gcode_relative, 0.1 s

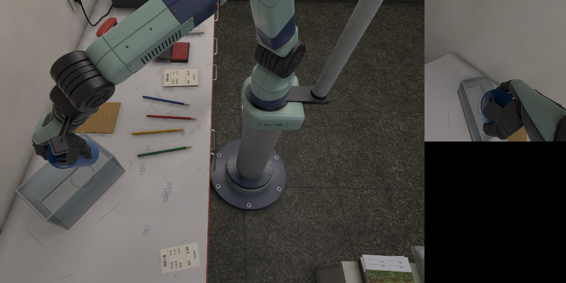R 545 379 1009, 0 7 -100, 100 4 0, 64, tips 15 9 124, 22 86 126, 4 89 125, -13 85 122, -28 84 109. Camera 216 632 1529, 1 -49 -87, -100 -2 0

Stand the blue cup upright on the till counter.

G91 G1 X-16.3 Y1.2 Z-2.0 A3.3 B0.4 C2.3 S48.7
